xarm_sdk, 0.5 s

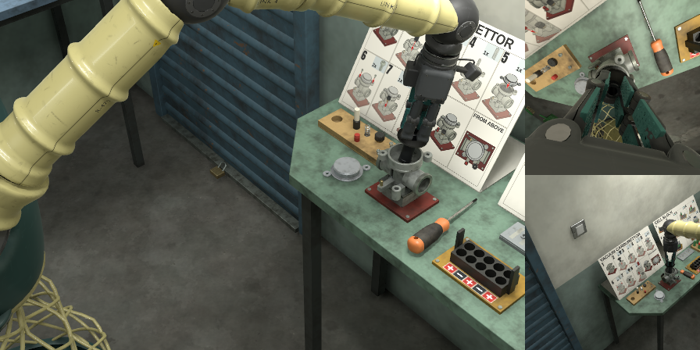R 877 -264 179, -15 9 -98, -53 -85 0, 19. Camera 175 -1190 1051, 29 70 -65, 90 -42 -5
arm.set_servo_cartesian([876.7, -264.4, 178.9, 179.9, 10.2, -31.8])
arm.set_gripper_position(143)

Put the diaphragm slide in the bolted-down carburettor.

arm.set_servo_cartesian([870.9, -260.8, 173.0, 179.9, 5.0, -31.8])
arm.set_gripper_position(2)
